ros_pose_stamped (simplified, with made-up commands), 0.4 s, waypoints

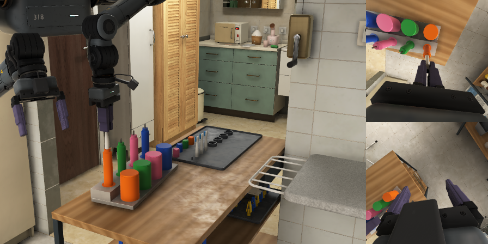R 507 -302 294, 44 -10 -89, -15 -99 3, 94. L 444 -74 233, 0 0 -100, 39 -92 0, 10. Camera 1459 -793 619, -67 69 -29, 72 70 1
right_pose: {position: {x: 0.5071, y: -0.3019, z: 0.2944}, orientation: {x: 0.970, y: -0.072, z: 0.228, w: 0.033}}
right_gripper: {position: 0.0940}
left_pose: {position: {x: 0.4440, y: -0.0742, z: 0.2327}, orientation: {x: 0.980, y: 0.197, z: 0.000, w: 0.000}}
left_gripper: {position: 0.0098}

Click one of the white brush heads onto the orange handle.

right_pose: {position: {x: 0.5072, y: -0.3018, z: 0.2940}, orientation: {x: 0.971, y: -0.070, z: 0.228, w: 0.033}}
left_pose: {position: {x: 0.4440, y: -0.0741, z: 0.2247}, orientation: {x: 0.982, y: 0.191, z: 0.002, w: 0.002}}
left_gripper: {position: 0.0000}
